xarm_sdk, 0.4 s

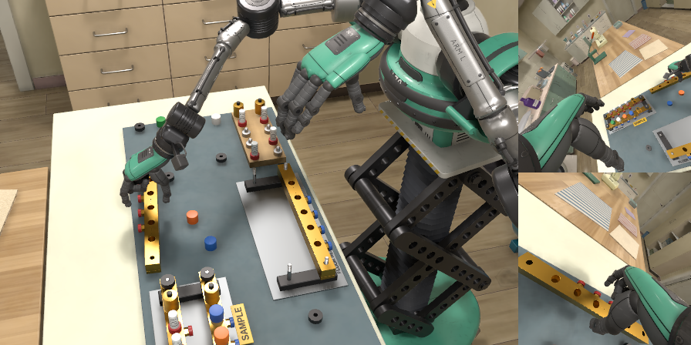R 660 -91 60, -1 -1 -100, 98 -20 -1, 45, tips 15 6 124, 15 88 125, 6 43 74, -10 40 66, -21 39 60. L 430 273 471, 0 0 -100, -100 0 0, 96, tips 15 12 123, 21 -106 124, 4 -106 125, -13 -107 122, -28 -104 102. Base. Camera 746 889 945, -26 -72 -65, -94 34 0
right.set_servo_cartesian([660.3, -90.6, 60.3, -179.7, 0.7, 78.5])
right.set_gripper_position(400)
right.move_thumb(14.9, 5.6, 124.4)
right.move_index(15.2, 88.2, 125.4)
right.move_middle(6.0, 43.3, 74.2)
right.move_ring(-9.9, 40.0, 65.8)
right.move_little(-21.1, 38.6, 59.5)
left.set_servo_cartesian([430.2, 272.6, 471.4, 180.0, -0.2, -90.0])
left.set_gripper_position(850)
left.move_thumb(15.0, 12.0, 123.1)
left.move_index(21.1, -105.7, 124.2)
left.move_middle(4.0, -106.2, 125.3)
left.move_ring(-12.5, -106.9, 121.5)
left.move_little(-28.1, -104.4, 102.2)
base.move(0.0, 0.0, 0.0)

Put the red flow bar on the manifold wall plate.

right.set_servo_cartesian([661.3, -90.8, 37.0, -179.7, 0.7, 79.2])
right.set_gripper_position(308)
right.move_thumb(14.9, 10.6, 124.4)
right.move_index(15.2, 82.6, 125.4)
right.move_middle(5.9, 43.3, 74.1)
right.move_ring(-10.0, 39.9, 65.8)
right.move_little(-21.1, 39.6, 59.0)
base.move(0.1, 0.1, 0.0)
